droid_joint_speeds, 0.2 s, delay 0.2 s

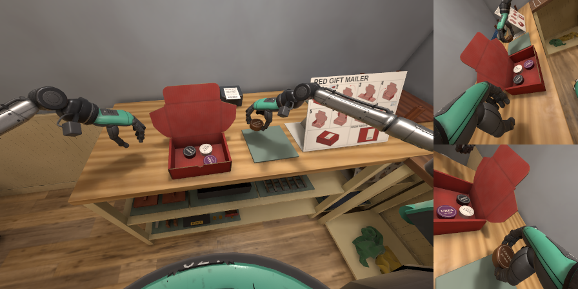R joints 59 60 -66 90 89 -45 -23, 552 -246 118, 8 6 -99, 73 67 10, 48, tips 15 14 124, 24 76 125, 6 78 125, -10 42 56, -22 41 51. L joints 61 63 -63 100 95 -59 -32, 487 210 155, 1 0 -100, -48 88 -1, 30, tips 15 -24 124, 21 -69 125, 4 -69 125, -12 -70 121, -28 -72 110. Torso joints 370. Base. Head -9 47. Camera 89 -12 546, 66 -10 -75, -15 -99 0

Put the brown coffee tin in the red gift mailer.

[0.05, -0.16, -0.08, 0.33, -0.15, -0.10, 0.12, 0.65, 0.000, 0.000, 0.000, 0.000, 0.000, 0.000, 0.000, 0.000, 0.000, 0.000, 0.000, 0.000, 0.000, 0.000, 0.000, 0.00, 0.00, 0.00, 0.01, 0.00, 0.00, 0.00, 0.69, 0.000, 0.000, 0.000, 0.000, 0.000, 0.000, 0.000, 0.000, 0.000, 0.000, 0.000, 0.000, 0.000, 0.000, 0.000, -0.002, 0.000, 0.000, 0.00, 0.00, 0.00]
